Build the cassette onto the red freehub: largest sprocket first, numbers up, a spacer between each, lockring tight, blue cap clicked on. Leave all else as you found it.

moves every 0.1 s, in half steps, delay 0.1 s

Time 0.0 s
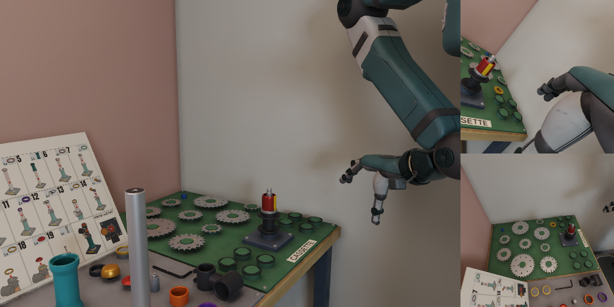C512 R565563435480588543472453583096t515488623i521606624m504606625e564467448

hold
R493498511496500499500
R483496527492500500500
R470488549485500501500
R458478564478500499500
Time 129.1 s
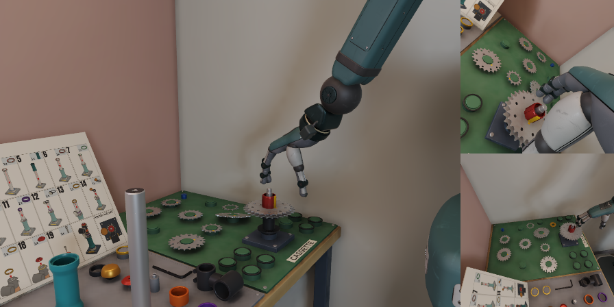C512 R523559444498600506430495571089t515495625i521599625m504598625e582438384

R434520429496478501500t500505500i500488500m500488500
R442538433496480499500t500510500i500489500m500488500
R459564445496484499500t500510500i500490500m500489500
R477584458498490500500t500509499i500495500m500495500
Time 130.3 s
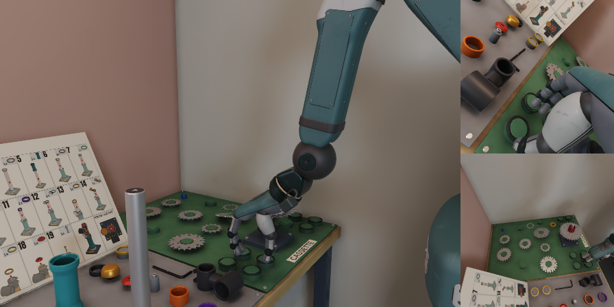C512 R507587423498600501416498554042t515518624i521574625m504576625e555451396

hold
hold
R501516502
R501530502
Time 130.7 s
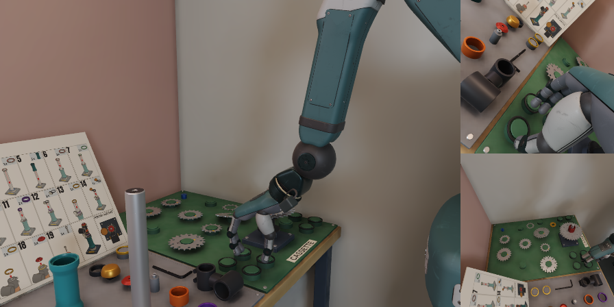C512 R507588423498600501416498554046t515516625i521577625m504577625e554451397

R500534502
R500528502
R500522502
R500518500
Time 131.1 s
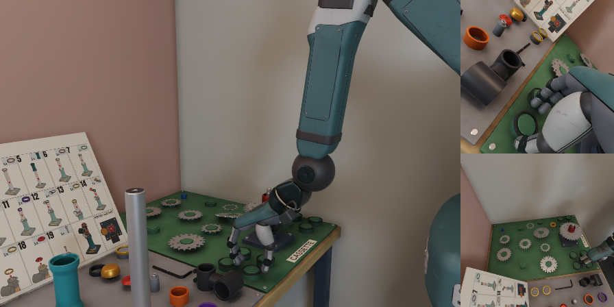C512 R507594423499600501416498554046t515516625i521577625m504577625e549456400

R500510500
R500504500
hold
Rt500505500i500495500m500495500
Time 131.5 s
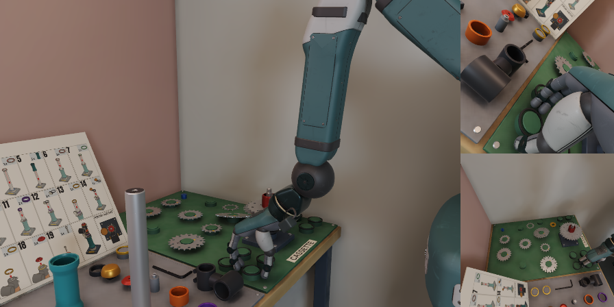C512 R507596423498600501416498554046t515516625i521577625m504577625e548457401

hold
Rt500505500i500495500m500495500
Rt500505500i500495500m500495500
Rt500500499i500501500m500495500
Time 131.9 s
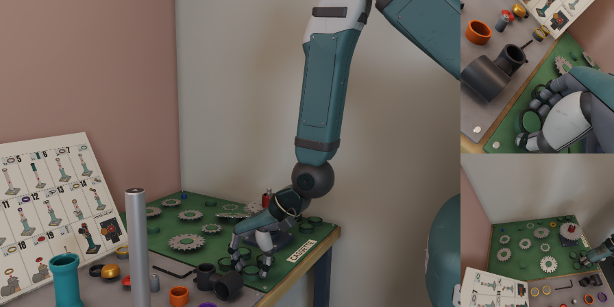C512 R507596423498600501416498554037t515521625i521572625m504572625e548457401

Rt500502500i500499500m500500499
Rt500507498i500497499m500500499
Rt500506499
hold
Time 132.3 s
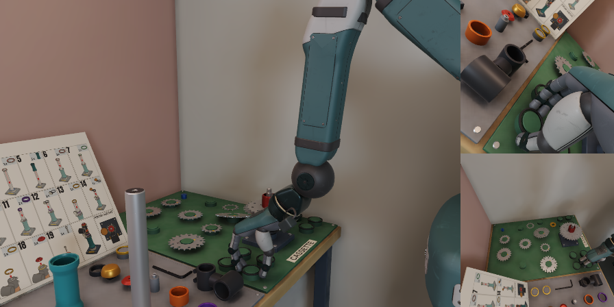C512 R507596423498600501416498554036t515522624i521572625m504572625e548457401

Rt500503500m500498500
Ri500498500
hold
hold
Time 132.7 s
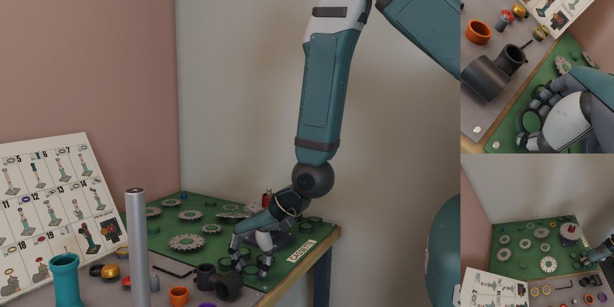C512 R507596423498600501416498554036t515521624i521572625m504572625e548457401

R500488500
R502476500
R503462505
R503450513500504500500
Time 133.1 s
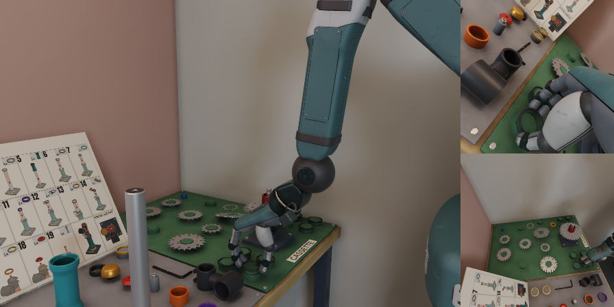C512 R507591423498600501416498555036t515521624i521572625m504572625e552454399

R509436531500508500500t501505499
R515426551500514500500i500497499
R519422562500516500500
R519420568500518500500
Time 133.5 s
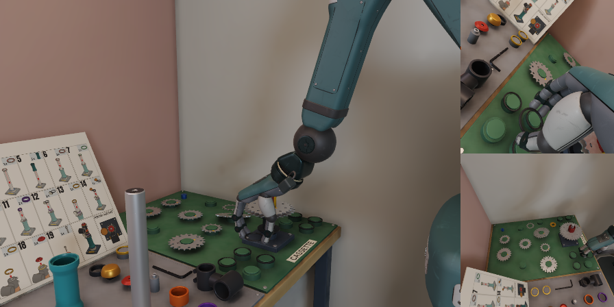C512 R510577432498600501421498562036t515521624i521572625m504572625e565445394

R521422570500518500500
R523426571500516498500t500506499i499496500
R523442571500516498500
R521464569500516500500
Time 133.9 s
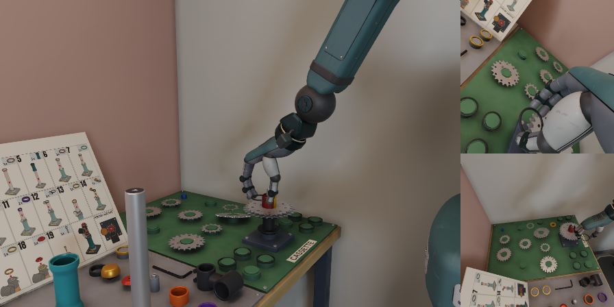C512 R514561447499600501430498571036t515522624i521572625m504572625e576440390

R521484569500514500500
R522496567502514500500
R521506560502512500500
R517514551500510500500
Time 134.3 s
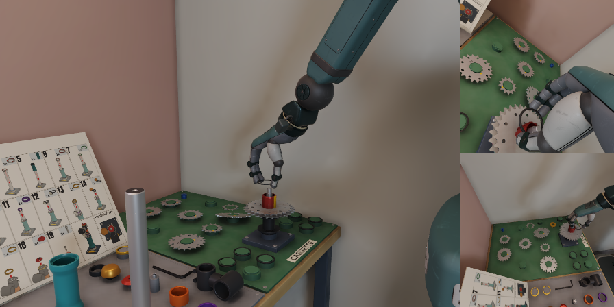C512 R518560460498600501437498578035t515522624i521572625m504572625e576441394

R513526534
R506532518502502500500
R503532507
R501530502500500500500
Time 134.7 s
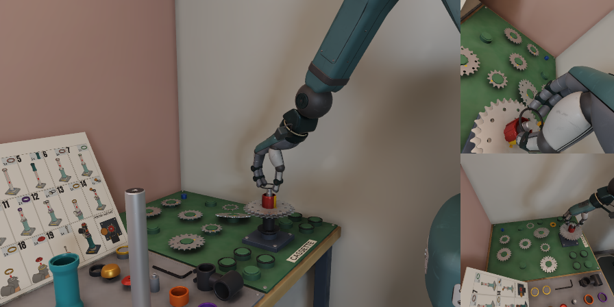C512 R519566465499600502439498580035t515522624i521572625m504572625e573444400

R502518500
hold
hold
hold
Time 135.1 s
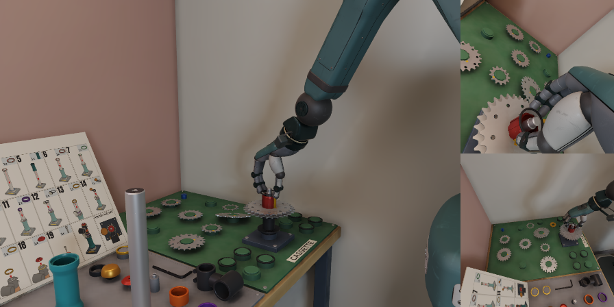C512 R520568465499600501440498580035t515522624i521572625m504572625e572445402

hold
R500504498
R502508499500498498500
R502508499
R500508500
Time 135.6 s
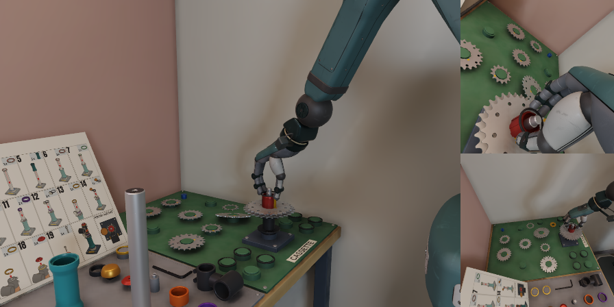C512 R520569465500600502439499579035t515522624i521572625m504572625e572446402

R500508500
R500508500
R500508500
R500508500t499505499i500496499m500497499
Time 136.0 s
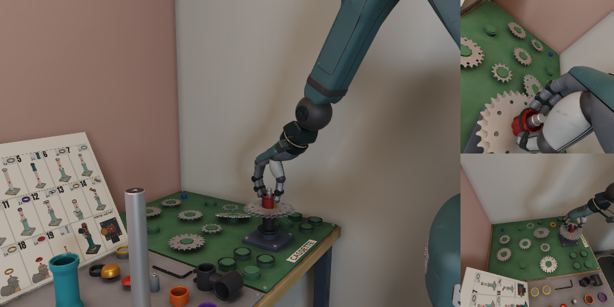C512 R520571465500600502439499579035t515522624i521572625m504572625e571446403

R500512500
R500516500
R500518500
R500516500
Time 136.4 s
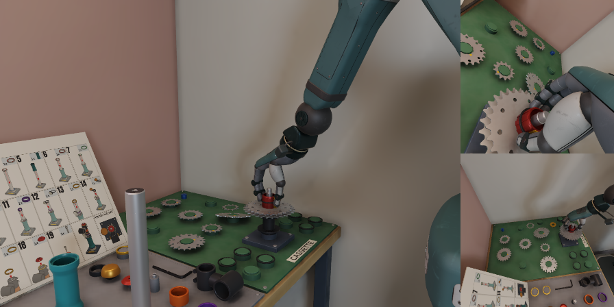C512 R520574465500600502439499579035t514521624i521571625m504571625e570448405

hold
Rt500504500i500498500m500499500
Rt500501500i500499500
Rt500499500i500501500m500501500
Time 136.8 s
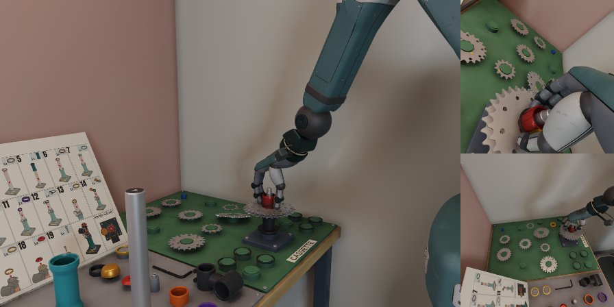C512 R520575465500600502439499579036t514521624i521572625m504572625e569448406

Rt500497500i500503500m500503500
Rt500495500i500505500m500505500
Rt501493500i500507500m500506500
Rt501493500
